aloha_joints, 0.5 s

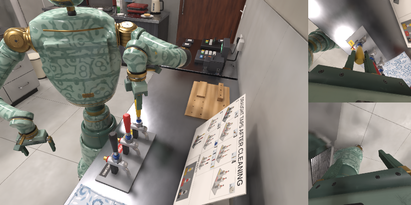R joints 18 46 -45 116 77 -109 84, 327 -250 822, 0 0 -100, 0 -100 0, 110. L joints 81 47 -62 111 143 -142 -149, 432 225 1118, 0 0 -100, 100 7 0, 26. Torso joints 392. Base. Camera 987 142 1561, -76 20 -61, 24 97 2
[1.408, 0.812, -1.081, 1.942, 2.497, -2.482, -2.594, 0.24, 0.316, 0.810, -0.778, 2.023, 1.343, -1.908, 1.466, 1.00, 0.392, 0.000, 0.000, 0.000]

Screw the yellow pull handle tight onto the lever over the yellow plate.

[1.414, 0.811, -1.087, 1.935, 2.506, -2.481, -2.593, 0.37, 0.316, 0.810, -0.778, 2.023, 1.343, -1.908, 1.466, 1.00, 0.392, 0.000, 0.000, 0.000]
